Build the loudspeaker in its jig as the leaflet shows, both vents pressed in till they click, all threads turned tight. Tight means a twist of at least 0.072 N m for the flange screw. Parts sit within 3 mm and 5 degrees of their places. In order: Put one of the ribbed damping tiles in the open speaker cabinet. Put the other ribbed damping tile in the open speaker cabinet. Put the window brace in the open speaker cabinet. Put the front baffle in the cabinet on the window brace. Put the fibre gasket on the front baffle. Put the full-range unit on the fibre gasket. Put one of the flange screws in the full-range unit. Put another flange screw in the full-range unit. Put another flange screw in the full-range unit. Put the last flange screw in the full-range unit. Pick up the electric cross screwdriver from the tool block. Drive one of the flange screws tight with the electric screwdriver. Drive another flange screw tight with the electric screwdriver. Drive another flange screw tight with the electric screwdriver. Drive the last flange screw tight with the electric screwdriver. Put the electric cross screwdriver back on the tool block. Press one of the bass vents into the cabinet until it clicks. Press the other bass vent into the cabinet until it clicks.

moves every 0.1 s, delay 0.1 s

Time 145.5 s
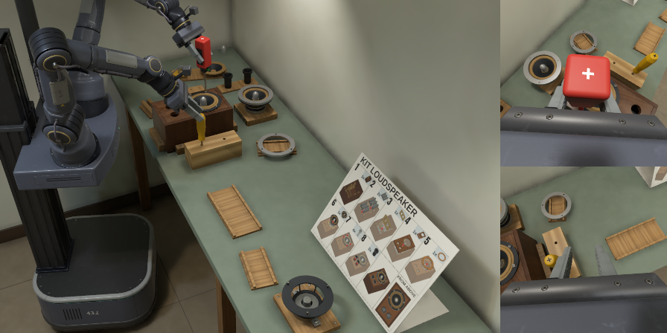C540 R465769637564576507510500400036e374685591 L465761715559570460443501418042e366705780

hold
hold
hold
hold
hold
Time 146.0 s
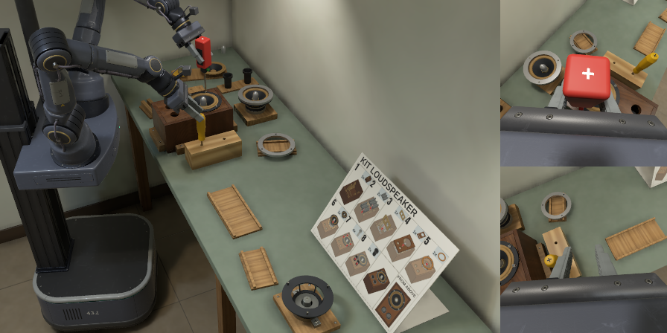C540 R465769637564576507510500400036e374685591 L465761715559570460443501418042e366706780

hold
hold
hold
hold
hold
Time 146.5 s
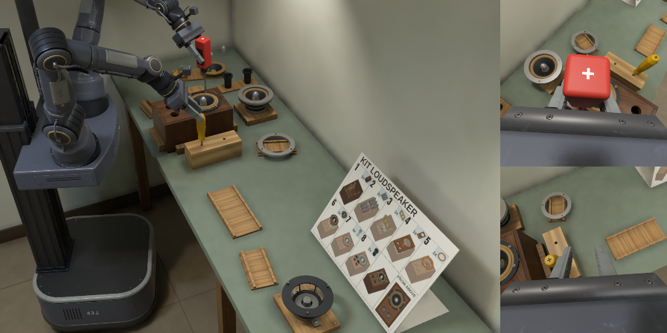C540 R465769637564576507510500400036e374685591 L465761715560570461444501417042e365705780

L499503500
L499500500
L499500500501499500500
L499499500501497500500
L499499501501495500500
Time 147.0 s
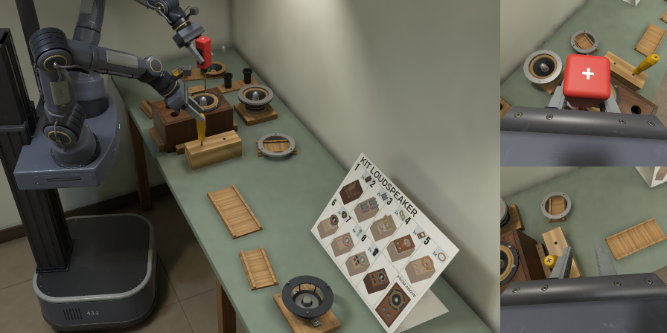C540 R465769637564577507510500400036e374685591 L465761715560570462445501416042e365704779

L499497501501495500500
L496489499
L491482497
L478485490500503500500
L467494484500506500500
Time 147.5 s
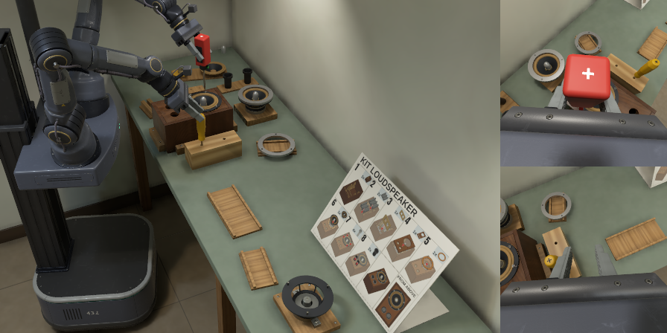C540 R465769637564577507510500400036e374685591 L463757715562571465450501413042e362700775

L469500485500506500500
L478502489500504500500
L488502494
hold
hold
